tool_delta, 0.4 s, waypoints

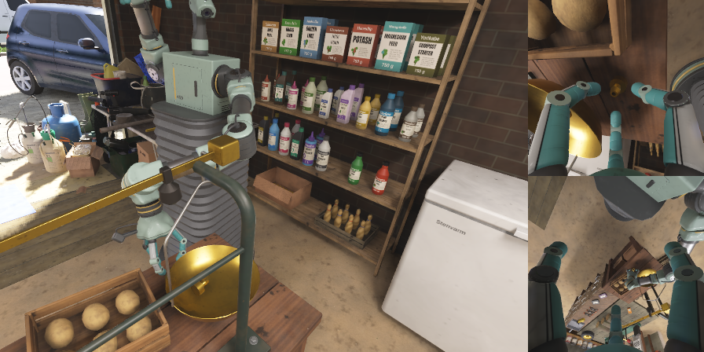R -371 -34 996, 0 100 0, 84 0 -54, 142, tips 0 -82 147, 71 41 147, -71 41 147. L -222 593 583, 24 95 -19, -85 30 44, 52, tips 0 34 147, 29 -17 147, -29 -17 146. Camera 656, 4 46 88, 100 -8 0

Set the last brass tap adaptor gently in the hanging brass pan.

R500501500 L498499538501501501501t500500500i500500500m500500500
